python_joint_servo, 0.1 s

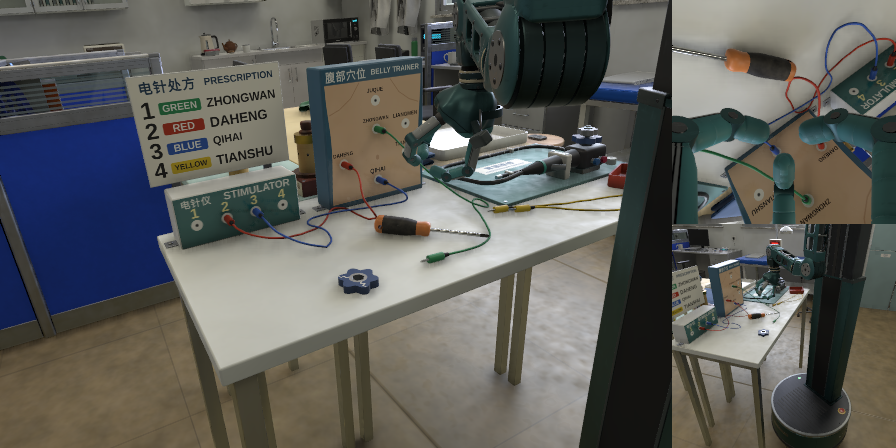R joints 88 -6 112 -2 -107 -67, 170 -292 120, 57 -23 -79, 74 -29 61, 28, tips 0 -22 137, 19 11 136, -19 11 136. Torso joints 814. Base. Camera 231 481 348, 11 -92 -39, -99 -8 -7
arm.servo_j([1.528, -0.103, 1.958, -0.039, -1.870, -1.162])
arm.gripper.move(0.028)
arm.move_thumb(0.000, -0.022, 0.137)
arm.move_index(0.019, 0.011, 0.136)
arm.move_middle(-0.019, 0.011, 0.136)
torso.move(0.814)
base.move(0.000, 0.000, 0.000)

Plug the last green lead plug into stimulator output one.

arm.servo_j([1.555, -0.149, 1.943, -0.067, -1.810, -1.368])
arm.move_index(0.019, 0.012, 0.137)
